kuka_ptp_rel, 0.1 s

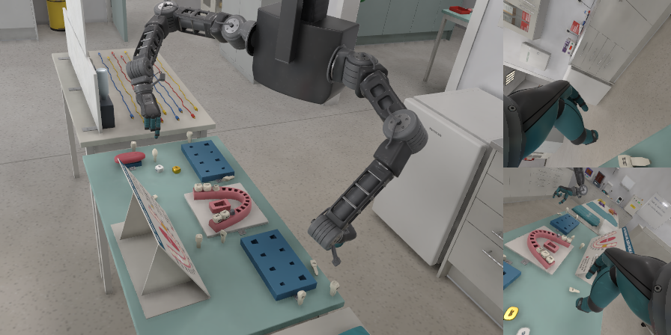R joints 38 89 -56 120 -75 45 138, 414 -318 240, 0 1 -100, 48 88 1, 29, tips 15 17 124, 15 77 125, 6 44 74, -10 40 66. L joints 83 53 -128 77 -64 98 -17, 348 412 98, -35 -34 -87, 88 -44 -18, 28, tips 15 -17 124, 15 -77 125, 7 -44 74, -10 -41 66. Torso joints 467. Base. Camera 1443 750 1082, -71 -44 -55, -58 81 9

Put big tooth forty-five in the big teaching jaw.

L: PTP_REL {A1 -0.90, A2 1.79, A3 1.30, A4 -1.69, A5 3.74, A6 -1.30, A7 3.83}
L: GRIP(28.1)
